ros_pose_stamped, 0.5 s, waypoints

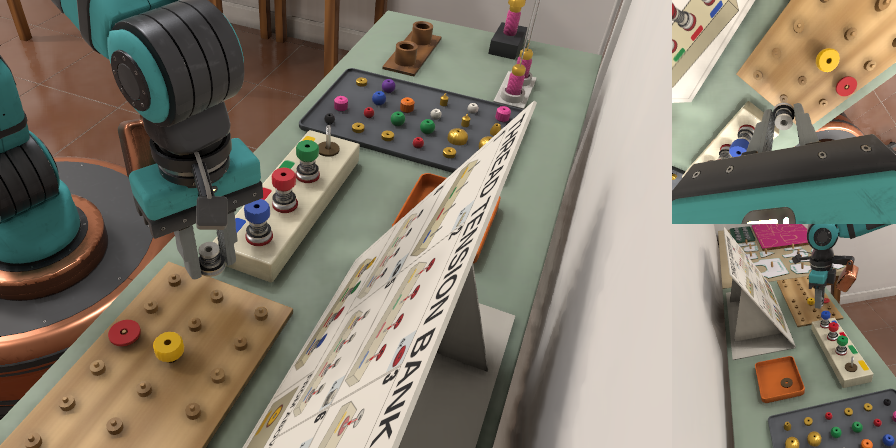R 682 10 72, 0 0 -100, -22 -98 0, 28. Camera 1079 -226 536, -50 54 -68, 72 70 2
pose: {position: {x: 0.6816, y: 0.0101, z: 0.0720}, orientation: {x: 0.994, y: -0.110, z: 0.001, w: 0.001}}
gripper: {position: 0.0281}

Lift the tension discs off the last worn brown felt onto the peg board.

pose: {position: {x: 0.6815, y: 0.0102, z: 0.0686}, orientation: {x: 0.994, y: -0.113, z: 0.000, w: -0.001}}
gripper: {position: 0.0202}
